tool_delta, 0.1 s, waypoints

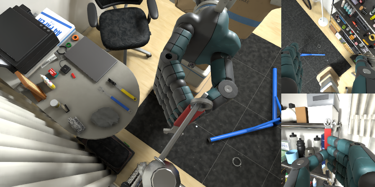R 77 296 84, -32 -5 -95, -95 0 32, 0, tips 0 -12 178, 43 8 183, 14 8 183, -14 8 183, -43 8 183. L 765 463 148, 6 91 -41, -96 -6 -27, 156, tips 0 97 180, 43 -93 183, 14 -93 183, -14 -93 183, -43 -93 183. Camera 1350, 2 94 34, 100 -2 0

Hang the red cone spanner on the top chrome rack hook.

R497502507500499500500t500531480i500485493m500485493r500485493l500485493 L499500499500500500500
